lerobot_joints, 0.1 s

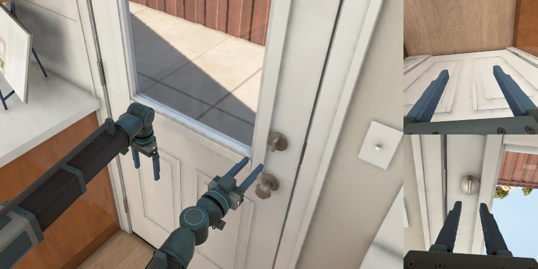R joints -9 29 48 89 10 -89, 761 -93 1111, 100 -1 0, 1 100 0, 32. L joints 9 129 164 0 -90 -9, 736 280 872, 0 0 -100, 0 100 0, 80. Torso joints 622. Camera 134 -398 1797, 61 45 -65, 61 -79 1
{"right_j1.pos": -9.4, "right_j2.pos": 29.0, "right_j3.pos": 48.3, "right_j4.pos": 89.0, "right_j5.pos": 9.8, "right_j6.pos": -89.1, "right_grip.pos": 40, "left_j1.pos": 9.1, "left_j2.pos": 128.9, "left_j3.pos": 163.9, "left_j4.pos": 0.0, "left_j5.pos": -90.0, "left_j6.pos": -9.1, "left_grip.pos": 100, "t1.pos": 621.9}

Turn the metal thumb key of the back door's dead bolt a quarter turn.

{"right_j1.pos": -9.4, "right_j2.pos": 28.8, "right_j3.pos": 48.1, "right_j4.pos": 89.1, "right_j5.pos": 9.7, "right_j6.pos": -89.3, "right_grip.pos": 40, "left_j1.pos": 9.2, "left_j2.pos": 128.9, "left_j3.pos": 163.9, "left_j4.pos": 0.0, "left_j5.pos": -90.0, "left_j6.pos": -9.2, "left_grip.pos": 100, "t1.pos": 622.0}
